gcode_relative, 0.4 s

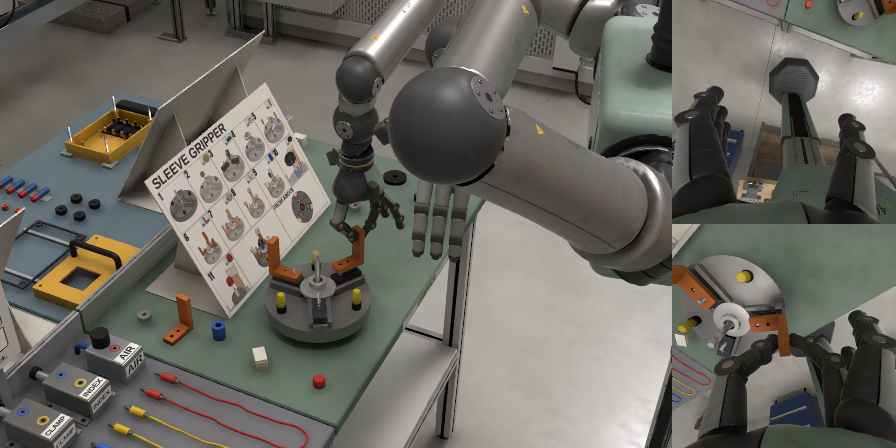R 498 -182 153, -2 -2 -100, -67 -74 3, 6, tips 0 -13 144, 23 78 145, 0 11 146, -23 78 145. L 311 130 439, 0 0 -100, 0 -100 0, 126, tips 0 76 145, 23 -74 147, 0 -74 147, -23 -74 147. Base. Camera 212 1094 1119, 20 -78 -59, -97 -24 -1

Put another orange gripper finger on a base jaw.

T1 G91 G1 X0.6 Y-0.3 Z-8.6 A0.0 B0.0 C0.0 S0.0
